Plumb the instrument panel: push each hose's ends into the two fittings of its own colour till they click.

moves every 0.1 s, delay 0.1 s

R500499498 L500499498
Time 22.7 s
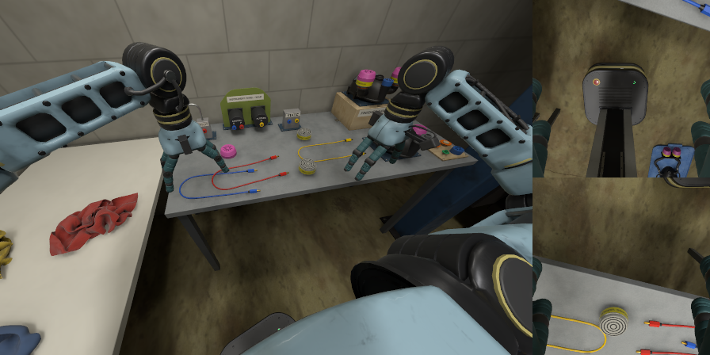C546 R572578344500600500412500452111t519434631i519566631m481566631r481434631e616556291 L459574332500600500588500548112t519566631i519434631m481434631r481566631e417531268

R499497498 L500497498
R499491499e500491501 L500491498e501492501
R499482499e500482501 L499483498e501483501
R500473499e500474501 L499474499e501475501
R500466498e499470502 L499467498e502470501
R500463498e499468503 L500463498e503468501
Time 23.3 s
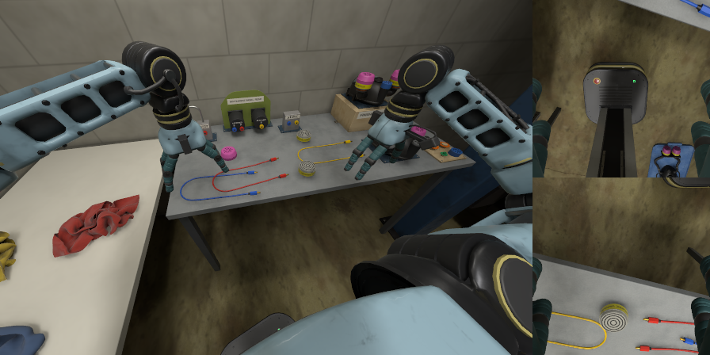C546 R572577344500600500412500452111t519434631i519566631m481566631r481434631e616554291 L459574331500600500588500548112t519566631i519434631m481434631r481566631e417529268

R500466498e499469502 L500466498e502469501
R500468498e500469501 L500468499e502469501
R499470499e500469501 L499470499e501470501
R499470498e500469500 L499470499e501470501
R499473498e500469499 L499473498e500471501
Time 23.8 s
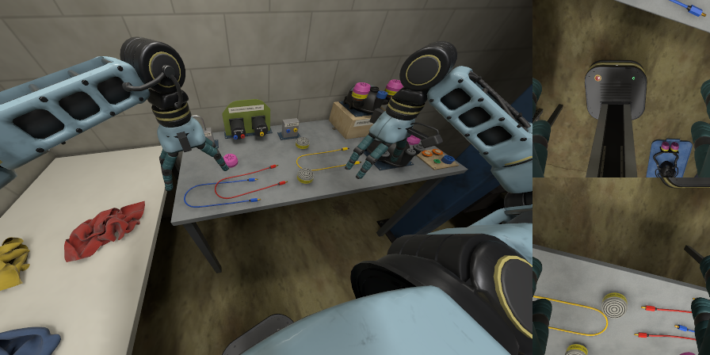C546 R572576344500600500412500452111t519434631i519566631m481566631r481434631e616554291 L459573332500600500588500548112t519566631i519434631m481434631r481566631e417529268

R500479498e501475498 L499480498e500477501
hold
L500495498
hold
hold
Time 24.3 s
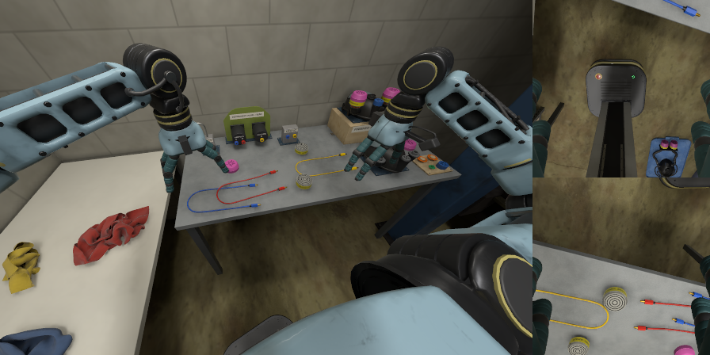C546 R573578344500600500412500452111t519434631i519566631m481566631r481434631e616556291 L459575332500600500588500548112t519566631i519434631m481434631r481566631e417531269

hold
R499499498
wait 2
R499500499
R498502499500501501500
R497505499499502502500e500504500
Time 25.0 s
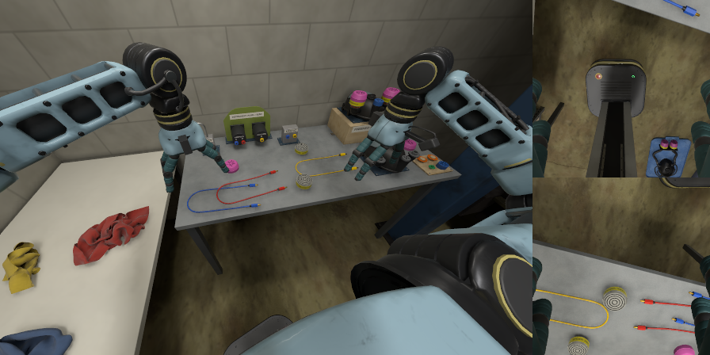C546 R572578344500600500412500452111t519434631i519566631m481566631r481434631e616556290 L459574331500600500588500548112t519566631i519434631m481434631r481566631e417531268

R495508499499503503500e499508501
R494511500498504504500e497511504
R491515500498505504500e498513502
R488518501497505505500e496515505
R483521501497505506500e495518506
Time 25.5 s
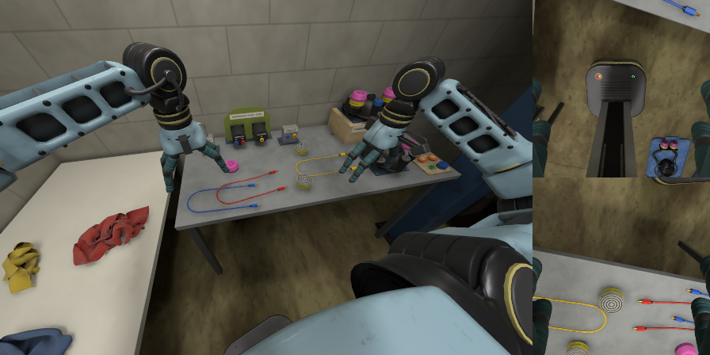C546 R570583345495600497410494457111t519434631i519566631m481566631r481434631e615560291 L460574331500600500588500548112t519566631i519434631m481434631r481566631e417531268

R478523501496505507500e494520507
R473524501496505508500e492521509
R468525501496504508500e489522512
R462525501496503508500e487523515
R456524500495502508500e484522519
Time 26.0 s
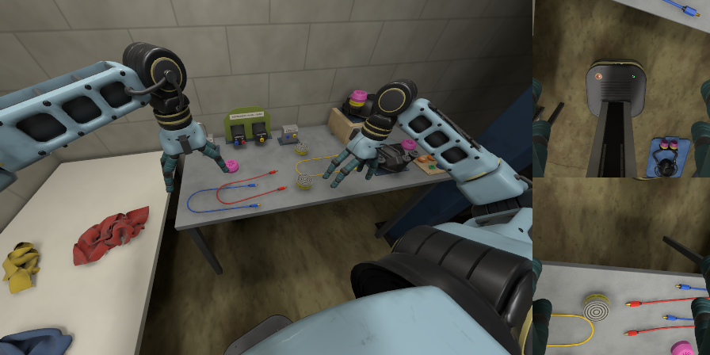C546 R559593346485598492408483464111t519434631i519566631m481566631r481434631e612568295 L459574331500600500588500548112t519566631i519434631m481434631r481566631e417531268

R451522499495501508500e481521522
R446520498496500507500e479519524
R443518497497498505500e476516527
R441515495498497504500e474512529
R441512493499495502500e472508531
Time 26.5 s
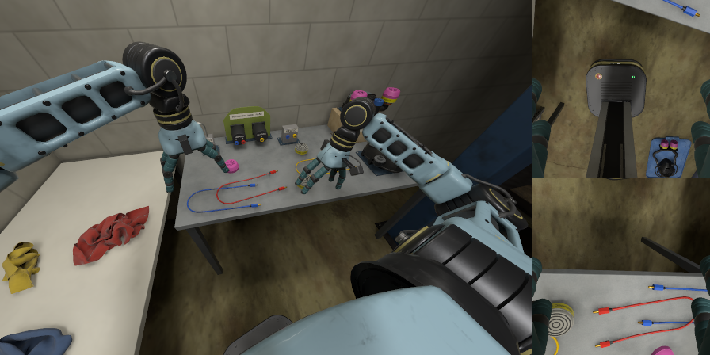C546 R538602345477596486410474465111t519434631i519566631m481566631r481434631e604575305 L460574331500600500588500548112t519566631i519434631m481434631r481566631e417531268

R442510491500495501500e472503531
R446508490501495499500e472497531
R451506490502495497500e473492530
R457505490503495496500e474487528
R463504491504495494500e477483526
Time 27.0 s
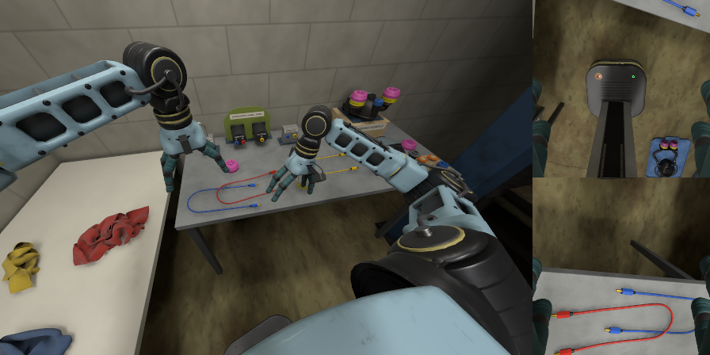C546 R517605342481597485412477458111t519434631i519566631m481566631r481434631e593574317 L460574331500600500588500548112t519566631i519434631m481434631r481566631e417530268

R469504492506496493500e478480524
R476504494507497493500e479479521
R482504496507498493500e484478517
R487504498506499493500e485478515
R491504500506499493500e488480512
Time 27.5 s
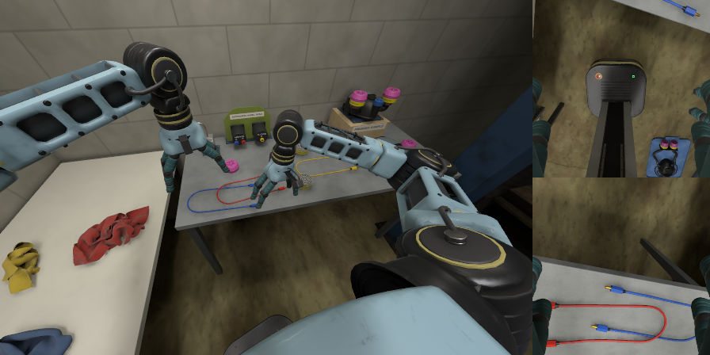C546 R508607340492599492412489453111t519434631i519566631m481566631r481434631e585566325 L460574331500600500588500548112t519566631i519434631m481434631r481566631e418531268

R495503501506500493500e489482510
R497502501505500494500e491483508
R499501501504500496500
R499501501503500497500
R500500500
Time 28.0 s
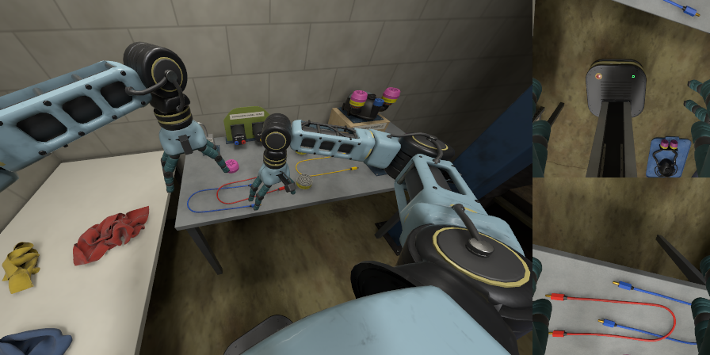C546 R507609341499600499412499452111t519434631i519566631m481566631r481434631e582560328 L460574331500600500588500548112t519566631i519434631m481434631r481566631e418531268

hold
hold
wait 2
Re499496501
R499499497
hold
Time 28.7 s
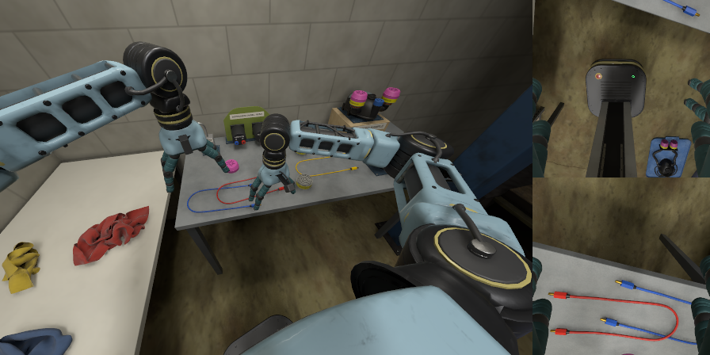C546 R507609342500600499412500453111t519434631i519566631m481566631r481434631e582559328 L460574331500600500588500548112t519566631i519434631m481434631r481566631e417531268

hold
hold
R500499498
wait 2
B502500499
B508499495
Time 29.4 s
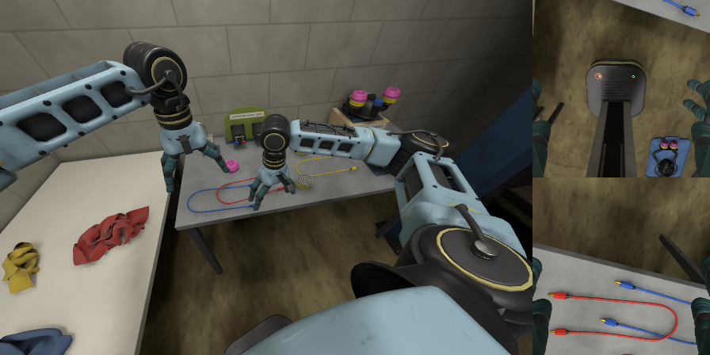C546 R507608341500600500412500453111t519434631i519566631m481566631r481434631e582559328 L460574331500600500588500548112t519566631i519434631m481434631r481566631e417531268

B517497488
B526494481
B535493476
R500501502500500500500 B541491472
B546490468
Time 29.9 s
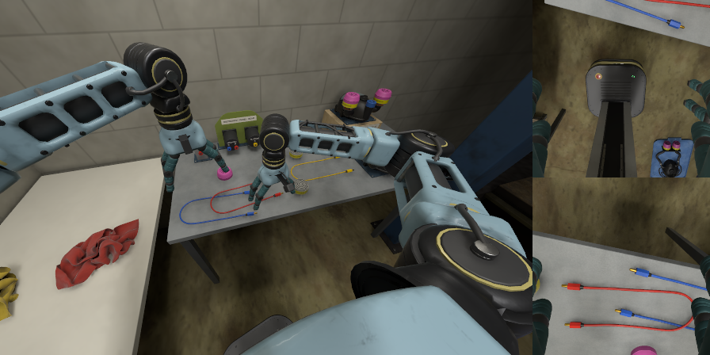C546 R507609342500600500412500453111t519434631i519566631m481566631r481434631e582559329 L460574332500600500588500548112t519566631i519434631m481434631r481566631e418531269

B549490466
B550490465
B549489466
B546490468
B541491471
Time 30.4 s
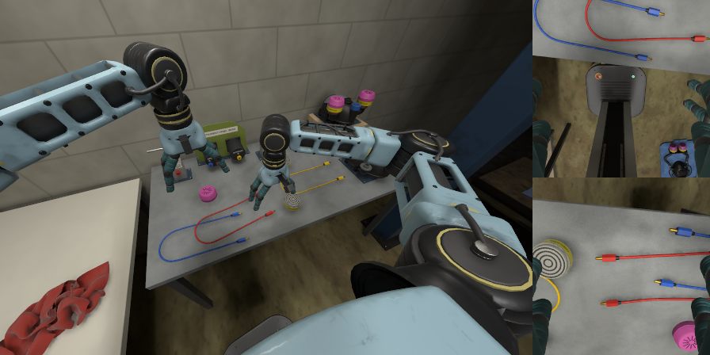C546 R507609341500600500412500453111t519434631i519566631m481566631r481434631e582559327 L460574331500600500588500548112t519566631i519434631m481434631r481566631e418530268

B535493475
B527495481
B518497487
B509498494
hold
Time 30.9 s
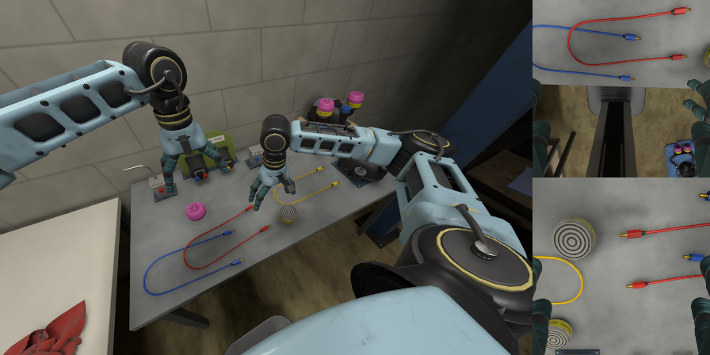C546 R507609340500600500412500453111t519434631i519566631m481566631r481434631e583558326 L460574330500600500588500548112t519566631i519434631m481434631r481566631e417530267

hold
hold
hold
hold
hold
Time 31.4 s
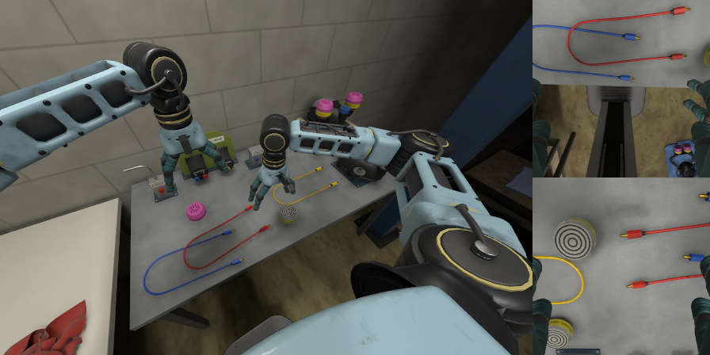C546 R507609341500600500412500453111t519434631i519566631m481566631r481434631e582559328 L460574331500600500588500548112t519566631i519434631m481434631r481566631e418531268

hold
hold
hold
hold
hold
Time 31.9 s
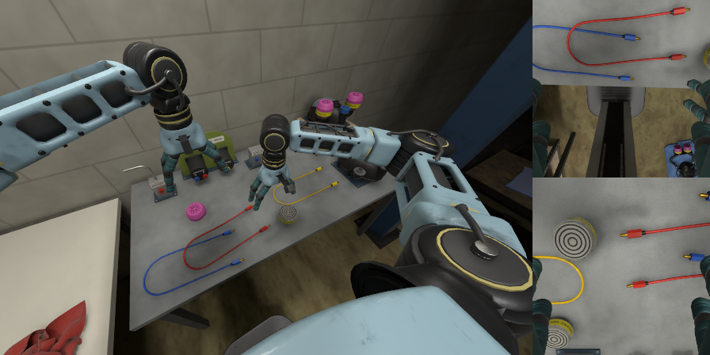C546 R507608341500600500412500453111t519434631i519566631m481566631r481434631e582559328 L460574331500600500588500548112t519566631i519434631m481434631r481566631e417531268

hold
hold
hold
R503499500 L498500497500497500500t500492500i500508500m500508500r500492500
R506499502 L497502498500492500500t500488500i500512500m500512500r500488500
R509499503 L496509498500480500500t500488500i500512500m500512500r500488500
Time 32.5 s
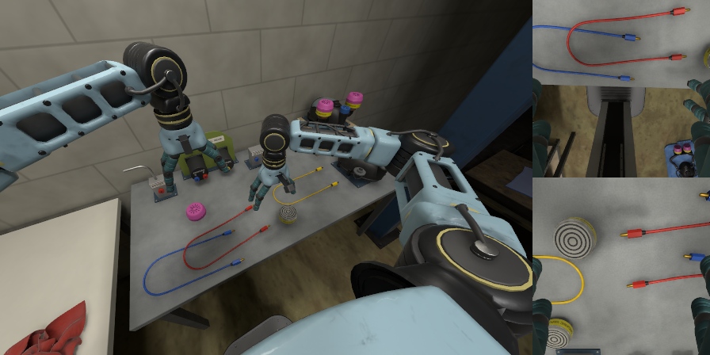C546 R507608342500600500412500453111t519434631i519566631m481566631r481434631e583559328 L460574331500600500587500549108t519562631i519437631m481437631r481563631e417531268

R511498504 L496516498500468500500t500489500i500511500m500511500r500489500
R512498505 L495526498500456500500t500489500i500511500m500511500r500489500
R513497506 L495533498500449500500t500489495i500511497m500511497r500489497
R512497506 L495539497500445500500t500489489i500511492m500511492r500489492
R512497505 L495543497500443500500t500483482i500513486m500513486r500487486
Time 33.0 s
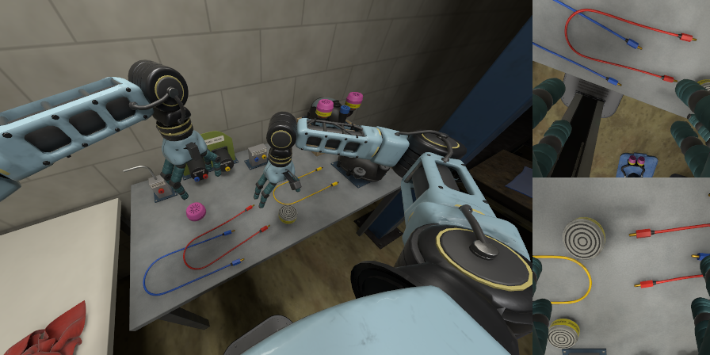C546 R512608344500600500412500453111t519434631i519566631m481566631r481434631e586558326 L458583331500600500553500585072t519543629i519455630m481455630r481545630e415534268

R512498505 L496546497500442500500t500486484i500515483m500515483r500484483
R511498504 L496547498501442500500t500489489i500513486m500513486r500487486
R511498504 L496549498501442500500t500491494i500510490m500510490r500490490
R510498504 L496549498500442500500t500493497i500509494m500509494r500492494
R510498504 L496550498500442500500t500498498i500507496m500507496r500493496
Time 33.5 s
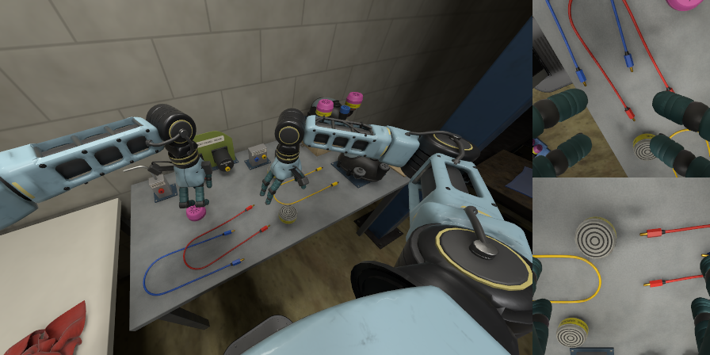C546 R517607346500600500412500453111t519434631i519566631m481566631r481434631e590557324 L457602331500600500476500597035t519524610i519473612m481473612r481527612e413540268

R510498504 L496551497500442500500t500498499i500502498m500502498r500498498
R509498504 L496551498500442500500i500503499m500503499r500497499
R509498504 L496552497500442500500t500496498i500505497m500505497r500495497
R509499504 L497551498501442500500t500499500i500501500m500501500r500499500e506521505
R509499503 L497551498501443500500t500495497i500508496m500508496r500492496e507519504
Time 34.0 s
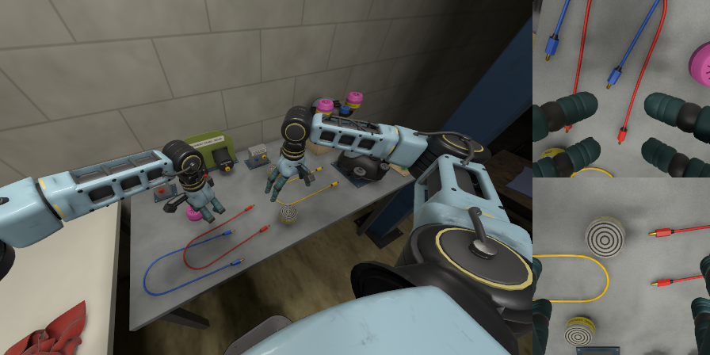C546 R520607349500600500412500453111t519434631i519566631m481566631r481434631e592556322 L455622331500600499414501551024t519520608i519480608m481480608r481520608e413549269

R508500503 L497549498501444500500t500501501i500499501m500499501r500501501e508520504
R507500502 L497546498500446500500e508523503
R506501502 L497540498500452500500e508522503
R505501501 L498533498500460500500
R503502501 L499525498501473500500
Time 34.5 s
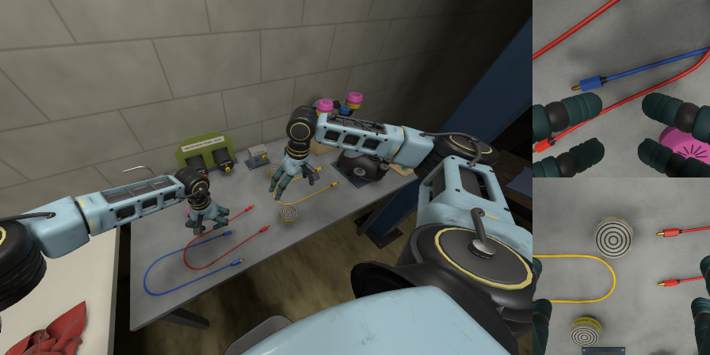C546 R524607350500600500412500453111t519434631i519566631m481566631r481434631e594556320 L454641331500600499402500480024t519521609i519480609m481480609r481520609e416557271

R502503500 L499518498
R501503499 L499511498
hold
hold
hold
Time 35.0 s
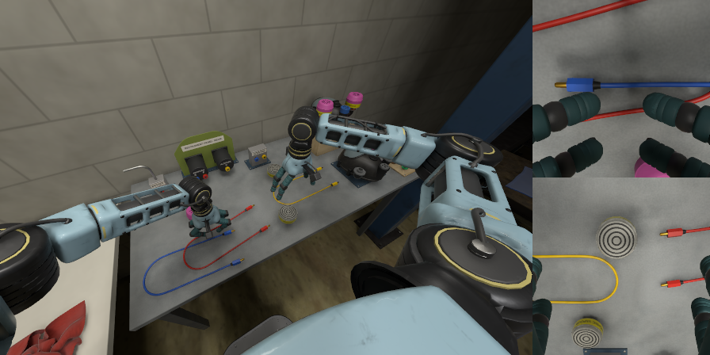C546 R524608351500600500412500453111t519434631i519566631m481566631r481434631e595556320 L454647331500600500407500463025t519521609i519480609m481480609r481521609e417559271

hold
hold
hold
L500499497
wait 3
L499499498
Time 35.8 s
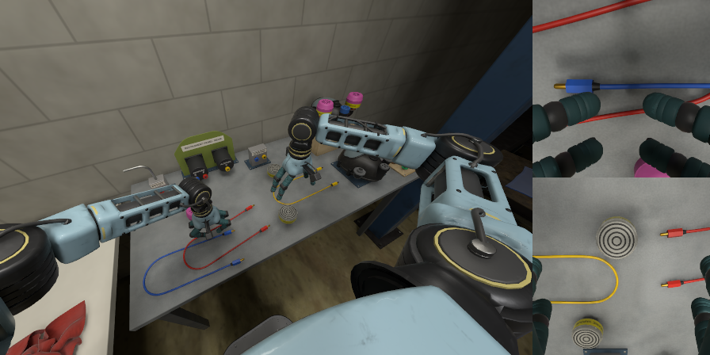C546 R524608351500600500412500453111t519434631i519566631m481566631r481434631e595556320 L454647330500600500407500463025t519521609i519480609m481480609r481521609e417559271

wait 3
L500505500
L499513502
L499523503
L499531503
L499535502
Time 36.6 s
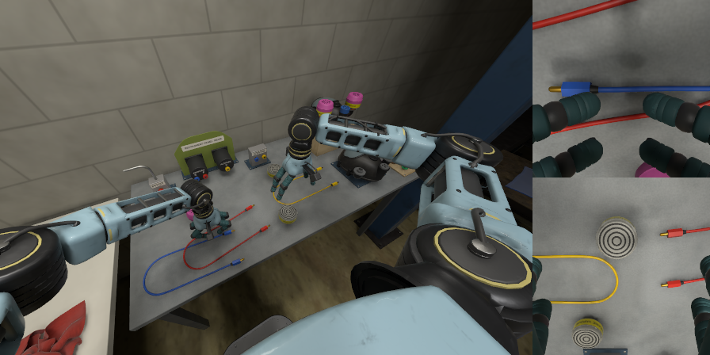C546 R524608351500600500412500453111t519434631i519566631m481566631r481434631e595556320 L453653331500600500407500463025t519521609i519480609m481480609r481521609e420563271

L500534501500500501500
L500531500
L500526499
L499520498
L500514498
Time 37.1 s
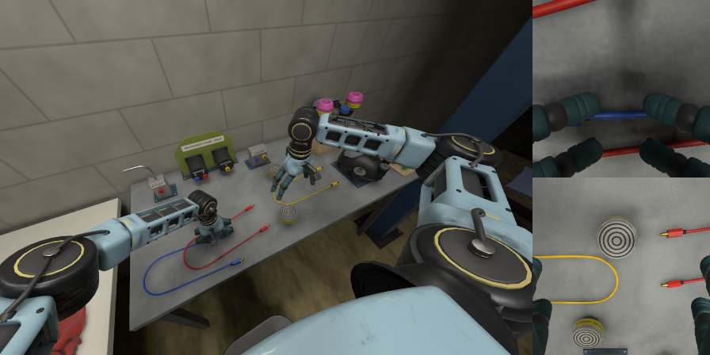C546 R524608351500600500412500453111t519434631i519566631m481566631r481434631e594556320 L453665332500600499407499463025t519521609i519480609m481480609r481521609e426572272

L499508499
hold
hold
hold
hold
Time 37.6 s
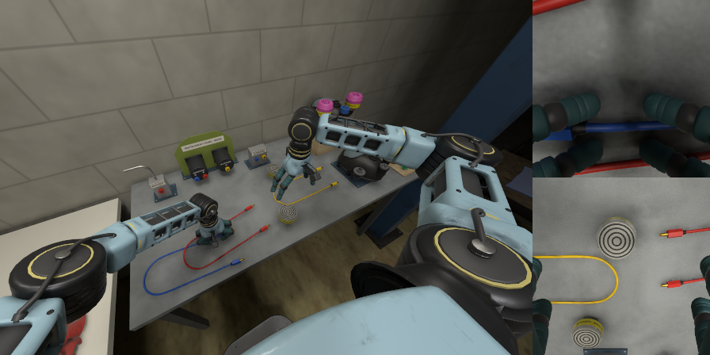C546 R524608351500600500412500453111t519434631i519566631m481566631r481434631e594556321 L453667332500600500407499463025t519521609i519480609m481480608r481520609e426573272

L502500494
L504499489m500499501r500500501
L508498483
L510498479t500500501i500499501
L510498480
L507497484
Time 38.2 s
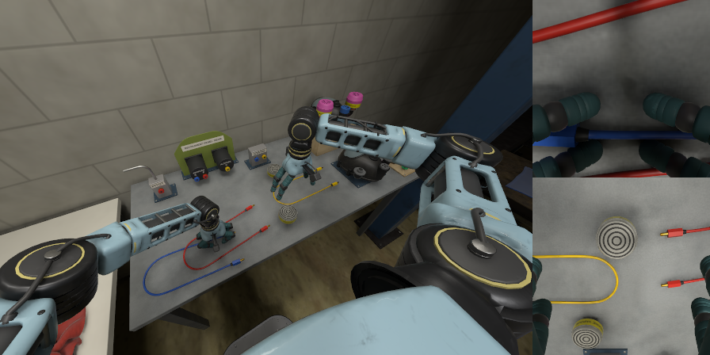C546 R524608351500600500412500453111t519434631i519566631m481566631r481434631e595556320 L456667327499600500407499464025t519521609i519479609m481479609r481521609e423571271

L504487489
L502474494
L501459497
L500450498
L500452498
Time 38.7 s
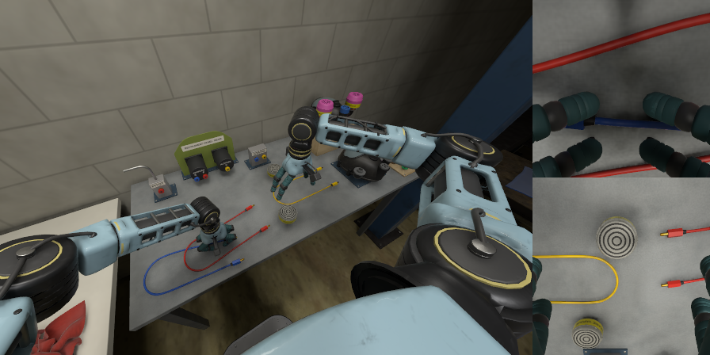C546 R524608351500600500412500453111t519434631i519566631m481566631r481434631e594556320 L458658324500600500407500463025t519521610i519479609m481479609r481521610e418563270

L500460498
L500475498
hold
hold
L499498499
